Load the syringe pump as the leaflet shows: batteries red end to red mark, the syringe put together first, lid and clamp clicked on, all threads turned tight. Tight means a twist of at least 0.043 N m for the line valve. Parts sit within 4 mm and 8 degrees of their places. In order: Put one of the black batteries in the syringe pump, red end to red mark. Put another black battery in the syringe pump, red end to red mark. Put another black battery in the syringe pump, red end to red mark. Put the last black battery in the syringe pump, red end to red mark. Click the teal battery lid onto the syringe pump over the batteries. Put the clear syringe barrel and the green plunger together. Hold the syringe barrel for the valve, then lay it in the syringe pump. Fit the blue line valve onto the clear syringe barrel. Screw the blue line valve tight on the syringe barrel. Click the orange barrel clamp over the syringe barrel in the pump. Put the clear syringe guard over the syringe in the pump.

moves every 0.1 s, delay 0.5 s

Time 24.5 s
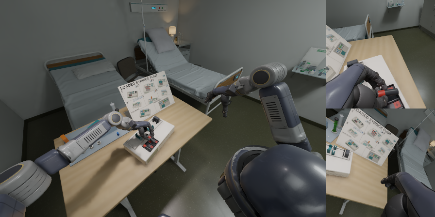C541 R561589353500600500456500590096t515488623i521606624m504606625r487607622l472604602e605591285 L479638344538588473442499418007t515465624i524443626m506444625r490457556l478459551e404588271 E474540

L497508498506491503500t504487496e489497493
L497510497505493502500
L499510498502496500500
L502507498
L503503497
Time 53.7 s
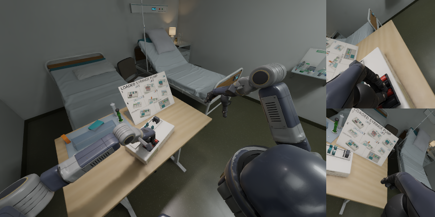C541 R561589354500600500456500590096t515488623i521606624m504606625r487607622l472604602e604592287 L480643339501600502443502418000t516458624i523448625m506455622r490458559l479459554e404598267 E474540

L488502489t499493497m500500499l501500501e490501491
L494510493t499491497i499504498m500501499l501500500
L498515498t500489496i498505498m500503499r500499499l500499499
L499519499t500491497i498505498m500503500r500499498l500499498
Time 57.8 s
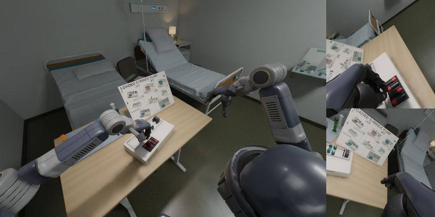C541 R561589353500600500456500590096t515488623i521606624m504606625r487607622l472604602e605592285 L475624334500600500442500418000t516457624i524447625m505452624r490459561l479460555e398588266 E474540

Lt500497499 B529468471
B535461465
B539457460
B540455458
B539457459
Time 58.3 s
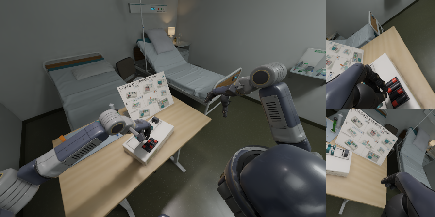C540 R561588354500600500456500590096t515488623i521606624m504606625r487607622l472604602e606592288 L475624336501600500442501418000t516457624i524447625m505451624r490459561l479460555e400589269 E474540

B536461463
B530467469
B522475477
B513485486
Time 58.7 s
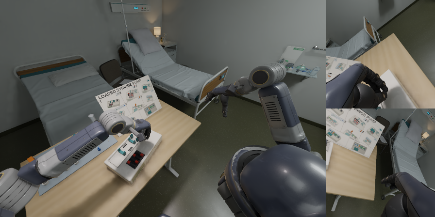C541 R561590354500600499456500590096t515488623i521606624m504606625r487607622l472604602e607591286 L475624334500600499442500418000t516457624i524447625m506451624r490459561l479460555e400588271 E474540

hold
hold
hold
hold
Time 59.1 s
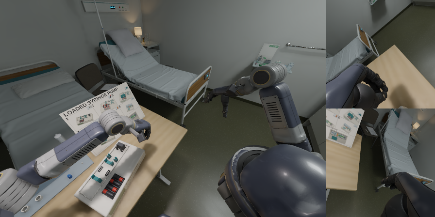C541 R561590353500600499456500590096t515488623i521606624m504606625r487607622l472604602e604591283 L474624333500600499442499418000t517457624i524447625m506451624r490459561l479460555e397588264 E474540

hold
hold
hold
hold
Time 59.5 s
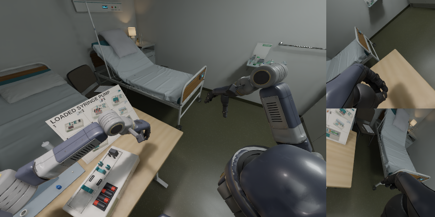C541 R561589353500600500456500590096t515488623i521606624m504606625r487607622l472604602e605591285 L474624334500600500442500418000t517457624i524447625m506451624r490459561l479460555e397588266 E474540

hold
Lt499498499
E504501
E522506
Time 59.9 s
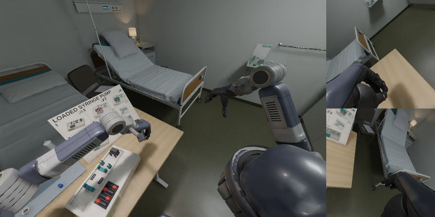C541 R561589354500600499456500590096t515488623i521606624m504606625r487607622l472604602e604591285 L475624334500600499442500418000t517457624i524447625m506451624r490459561l479460555e398588266 E474540

E552513
E586522
E613530
E629534
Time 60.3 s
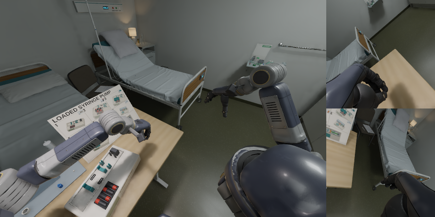C541 R561589353500600500456500590096t515488623i521606624m504606625r487607622l472604602e605592285 L475624334500600500442500418000t516457623i524447625m506451624r490459561l479460555e398588267 E474540

E630534
E616530
E588523
E552514
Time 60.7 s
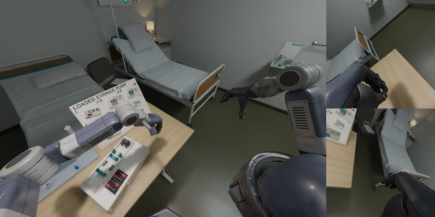C544 R590588335500600500479500598096t515488623i521606624m504606625r487607622l472604602e615590259 L501623337500600500425500434000t516457623i524448625m506451624r490459561l479460555e410587290 E488544

hold
hold
hold
hold
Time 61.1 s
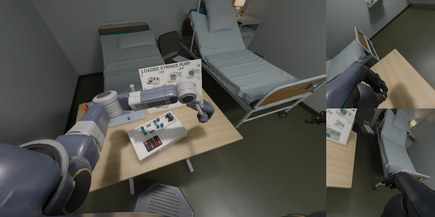C552 R632585275500600500532500595096t515488623i521606624m504606625r487607622l472604602e615587196 L557619322500600500402500482000t516457623i524448625m506451624r490459561l479460555e455584328 E519552

hold
hold
L490496502500499500500t499499499i500501500m500498501
L480492505t499514503i502487503m501483505r500500501l500500501
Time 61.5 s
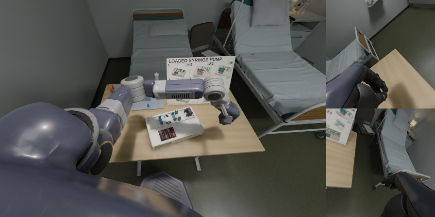C554 R637584258500600500544500590096t515488623i521606624m504606625r487607622l472604602e610586182 L569619315500600500400500495000t516457623i524448625m506451624r490459561l479460555e468583333 E526554

L469487508500498500500t499540503i502464503m501462506r500500502l500501504
L460484510500497500500t499553499i500451499m500448500r500500504
L455483512500496500500t500541496i498462496l500501504e459496502
L454484514500496500500m499479496l500500502
L454486516500496500500t500507498m500493498r500501502
